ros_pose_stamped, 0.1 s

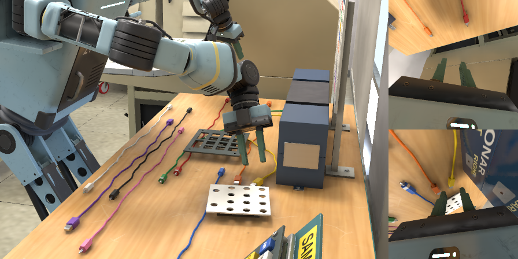R 611 -261 60, 26 -50 -83, 95 1 30, 32. L 447 414 177, 29 41 -86, -82 58 0, 32. Base. Camera 756 -1400 528, -23 92 -33, 97 25 0
right_pose: {position: {x: 0.6112, y: -0.2608, z: 0.0602}, orientation: {x: 0.700, y: 0.651, z: -0.077, w: 0.285}}
right_gripper: {position: 0.0319}
left_pose: {position: {x: 0.4466, y: 0.4140, z: 0.1767}, orientation: {x: -0.443, y: 0.857, z: 0.119, w: 0.233}}
left_gripper: {position: 0.0315}
base: {forward: 0.0000, left: 0.0000, turn_left: 0.000}

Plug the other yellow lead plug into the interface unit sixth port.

right_pose: {position: {x: 0.6112, y: -0.2609, z: 0.0602}, orientation: {x: 0.700, y: 0.651, z: -0.077, w: 0.285}}
left_pose: {position: {x: 0.4474, y: 0.4141, z: 0.1766}, orientation: {x: -0.446, y: 0.855, z: 0.124, w: 0.235}}
base: {forward: 0.0002, left: 0.0000, turn_left: 0.000}
